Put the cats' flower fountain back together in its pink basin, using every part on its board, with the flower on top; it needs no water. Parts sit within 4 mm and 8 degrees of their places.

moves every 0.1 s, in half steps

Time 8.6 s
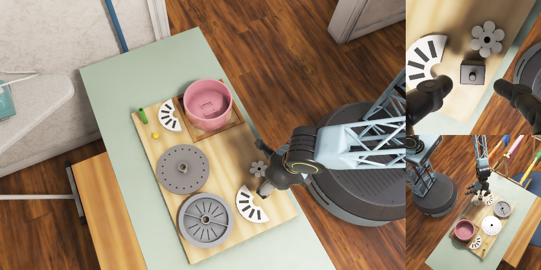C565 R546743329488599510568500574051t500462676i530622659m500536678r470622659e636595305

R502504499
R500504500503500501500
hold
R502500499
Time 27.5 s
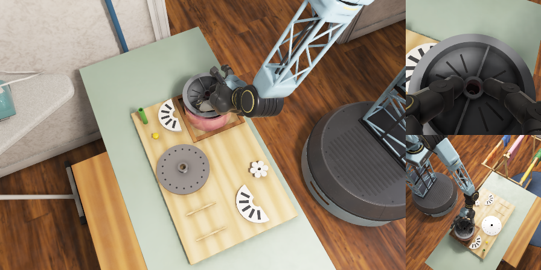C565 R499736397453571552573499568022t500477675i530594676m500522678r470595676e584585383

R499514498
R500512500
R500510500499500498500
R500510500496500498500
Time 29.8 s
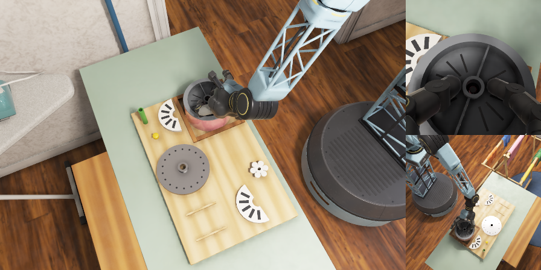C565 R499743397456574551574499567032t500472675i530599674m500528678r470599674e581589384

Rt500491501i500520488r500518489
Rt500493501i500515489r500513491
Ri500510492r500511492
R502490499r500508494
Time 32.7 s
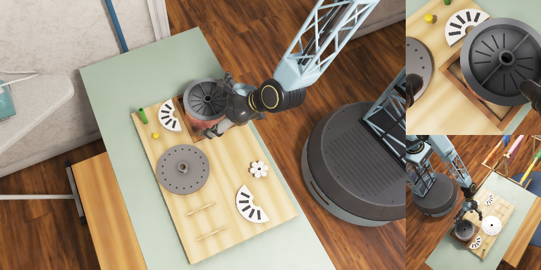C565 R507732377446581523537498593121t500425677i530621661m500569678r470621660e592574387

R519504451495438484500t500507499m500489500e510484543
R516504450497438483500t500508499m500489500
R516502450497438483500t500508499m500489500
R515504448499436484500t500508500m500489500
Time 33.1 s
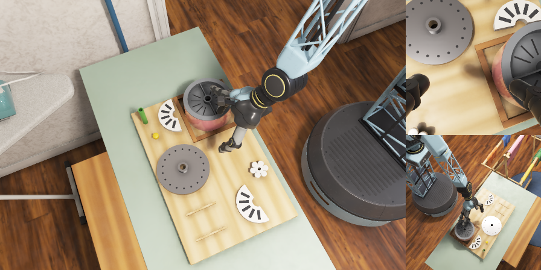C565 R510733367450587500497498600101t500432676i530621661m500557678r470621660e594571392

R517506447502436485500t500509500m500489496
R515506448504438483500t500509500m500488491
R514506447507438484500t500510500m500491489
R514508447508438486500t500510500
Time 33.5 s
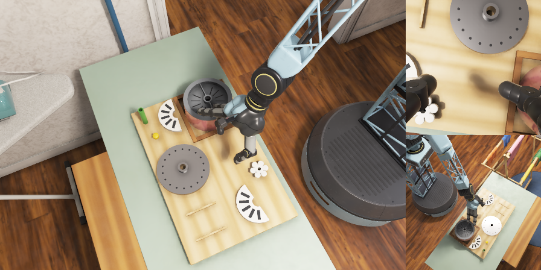C565 R514735353468592480446499584074t500443676i530621661m500540670r470621660e595572383

R514510447509438487500t500509499m500496493
R514510447511440488500t500510494
R514512447513440490500t500510489
R515514446514438492500t500509489m500500499
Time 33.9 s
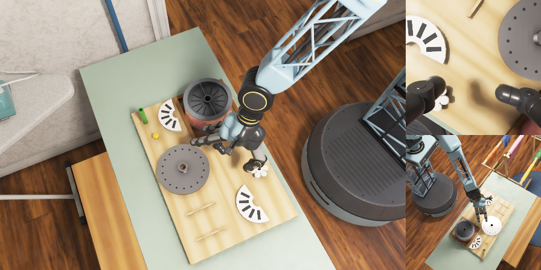C565 R518737341486596477413499550057t500455671i530621661m500536663r470621660e594576372

R514514447515438493500
R515516446516440495500t500503494
R514518444517440497500t500501499m500498499
R515522446516440499500t500500503i500502498m500494498r500501499
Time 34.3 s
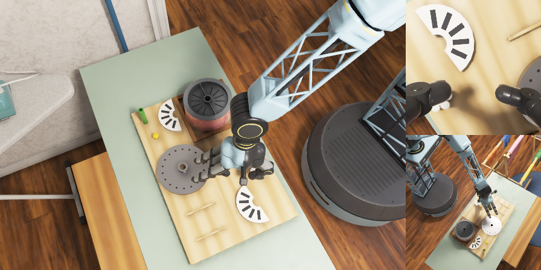C565 R521741330499599485400500505050t500462661i530621661m500536662r470621660e593582361

R515524446515440502500t500499500i500504496m500501500r500503497
R517526447517440504500m500502501r500505496
R517528447514446503500t500500497i500503497m500503501
R518536449511456503500i500503497r500503497
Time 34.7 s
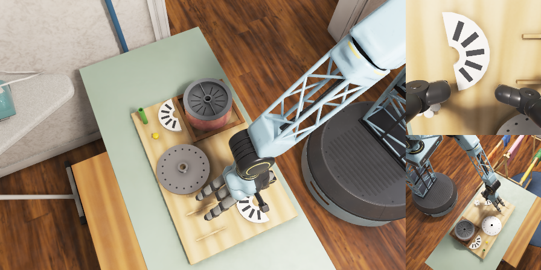C565 R525746320502600496406500465050t500462661i530620661m500535662r470623659e593589350

R514538458508470505500i500503497
R508536471504484502500i500503497
R505526485501494502500i500503497
R502514496i500503497
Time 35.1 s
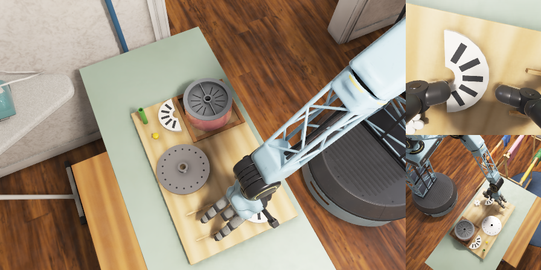C565 R527754312501600501415501447050t500462660i530617664m500536662r470624657e593595343

R502504499
Ri500505496
Ri500506495
Ri500505496
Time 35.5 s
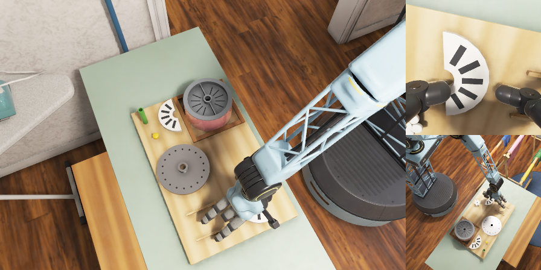C565 R527755312500600501415501447050t500462660i530617664m500536662r470624657e593595343

Ri500505496
R500506500i500505496
R499520503i500505496
R499528503
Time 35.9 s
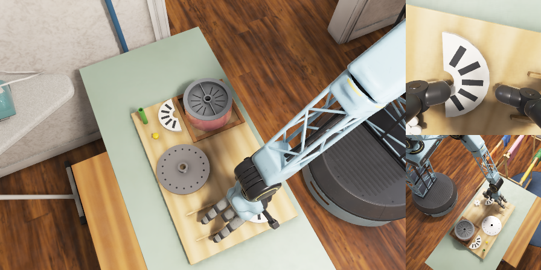C565 R527757312500600501415501447050t500462660i530623659m500536662r470625657e592596343

R498524501
R500514500i500502498
R500508500
hold
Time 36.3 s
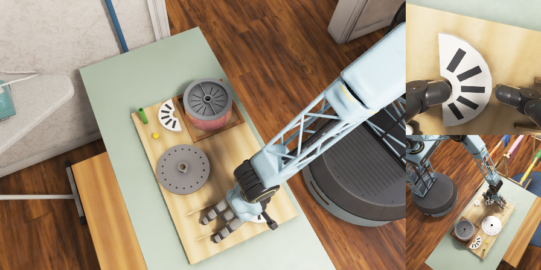C565 R527760312500600501415501447050t500462660i530623659m500536662r470624657e591599342

hold
hold
Rt500502498i500502498m500499498
Rt500505498m500496498
Rm500496498
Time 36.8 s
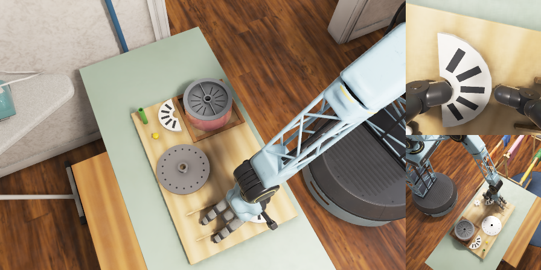C565 R527761312500600501415501447046t500464659i530622659m500533661r470624657e591599342

Rm500496499
Rm500495499
Rt500497501m500499500
Rt500501500i500501499m500494498r500498502
Rt500501500i500498501m500496498r500493506
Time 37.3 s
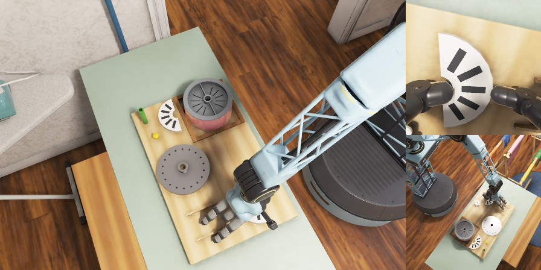C565 R527761312500600501415500447042t500465659i530621660m500530660r470624658e591599342

Ri500498502m500495498r500493506
Rt500503498i500499501r500494505
Ri500500499m500494498r500494504
Rt500504498i500499501m500493498r500495504
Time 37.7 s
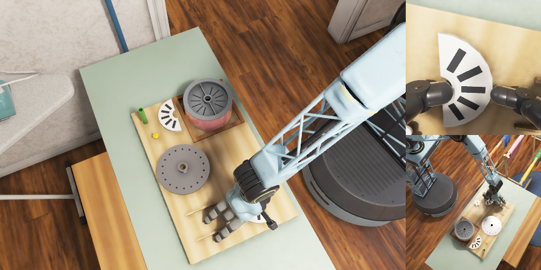C565 R527761312500600501415501447042t500464658i530617663m500530660r470615665e591599342

Rt500504498i500497502r500494504
Rt500505497i500494504m500492497r500494504
R500490500i500496503m500491497
R501480502t500506497m500490496r500495503
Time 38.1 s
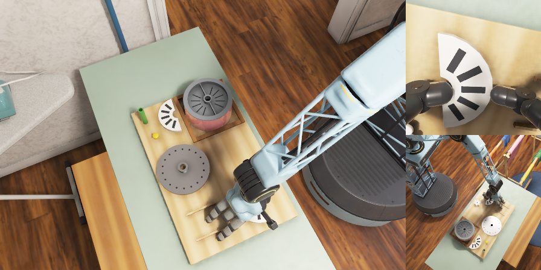C565 R527759312500600501415501447042t500464658i530609669m500530660r470609669e591599342

R496466512i500503497r500495503
R488458526500502500500t500507498i500502498m500489496r500494503
R475454551t500508497i500501499m500488495r500494503
R465454576500504500500m500487495r500495503
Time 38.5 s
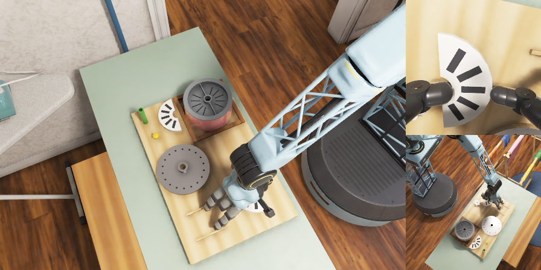C565 R524752318500600501415500448042t500464658i530607671m500529660r470603672e592593347

R457456593500506500500t500509497i500503498m500486495r500495503
R453460602501506497500
R451464606501506497500i500502498r500496502
R449468607500506500500
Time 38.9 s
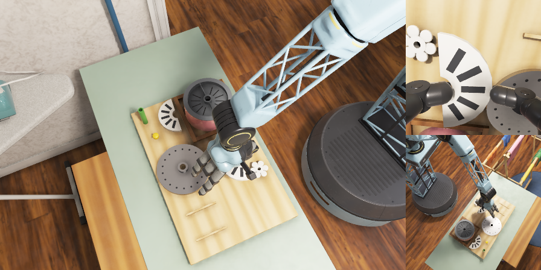C565 R514743340501600501412501452042t500464658i530606672m500529660r470598675e589587361

R450468605500506500500
R451470606500506500500
R449474607500506500500t500509496i500505497m500486494r500498501
R452478608502506499500
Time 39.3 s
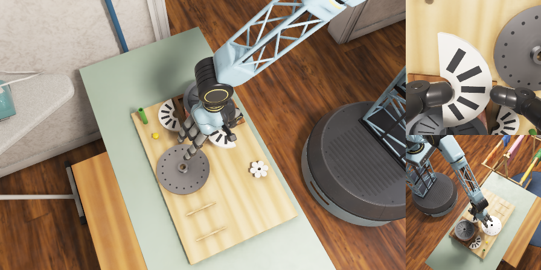C565 R504736363501600500410501456042t500464658i530603674m500529660r470596676e585585375

R449482607503506501500
R451490606501506502500
R456498599500506500500
R460508584500504500500
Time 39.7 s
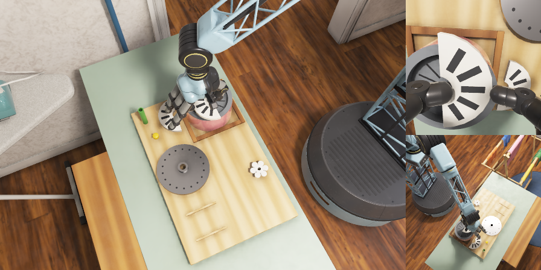C565 R492734388501600501408501460042t500464658i530607671m500529660r470595677e581589388

R472520553
R486528527
R496518509
R501508502
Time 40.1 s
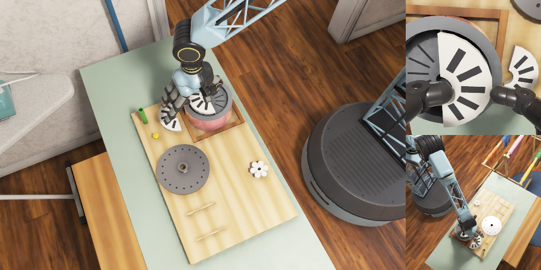C565 R489739394501600501408501460042t500464658i530607671m500529660r470595677e577593392

hold
R500500500
hold
hold
R500504500498500501500
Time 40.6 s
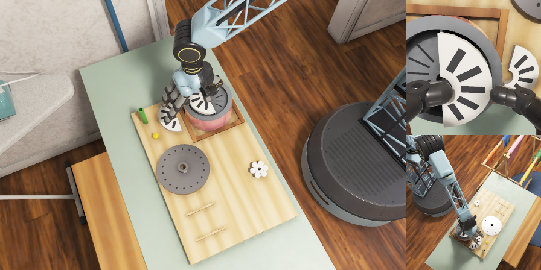C565 R489739394500600501408501460042t500464658i530607671m500529660r470595677e577593392

R500510500
R500512500498502501500
R500510500
R500508500
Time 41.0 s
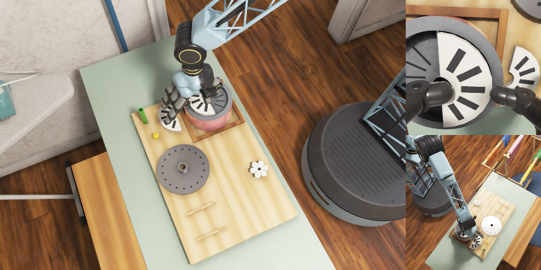C565 R489741394500600500408500461042t500464658i530607671m500529660r470595677e576594393

R500508500
R500508500
R500506500
hold
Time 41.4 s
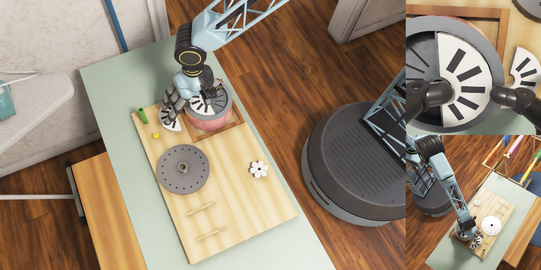C565 R489743394500600500408500461042t500464658i530607671m500529660r470595677e576595393

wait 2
Rt500505498m500493497
Rt500501500m500499500
Rt500500501m500501500
Rt500499501
Rt500499502m500502500
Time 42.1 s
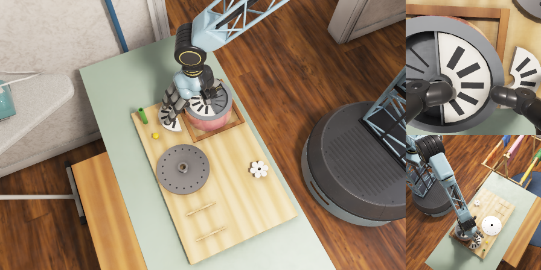C565 R489743394500600500408500461042t500464659i530607671m500530660r470595677e576596393

Rt500498503i500507495m500505501r500512493
Rt500498503m500505501
Rt500497502
Rr500504498
